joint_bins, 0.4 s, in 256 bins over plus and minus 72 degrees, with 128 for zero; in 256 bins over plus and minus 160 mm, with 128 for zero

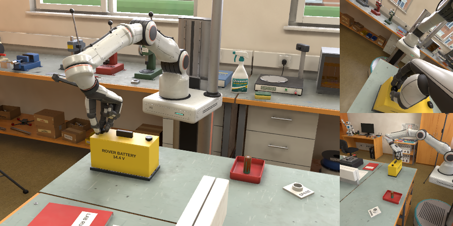R joints -5 55 50 -59 146 124, 646 31 156, 0 -2 -100, -100 -5 0, 14, tips 21 49 175, 34 84 177, 9 86 177, -14 61 79, -31 60 72. Torso joints 525. Base. Camera 1650 928 686, -81 -48 -33, -52 85 2

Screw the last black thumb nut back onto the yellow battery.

137 126 132 164 112 178 0 128 126 129 128 128 129 128 129 129 128 128 128 128 128 128 128 128 128 128
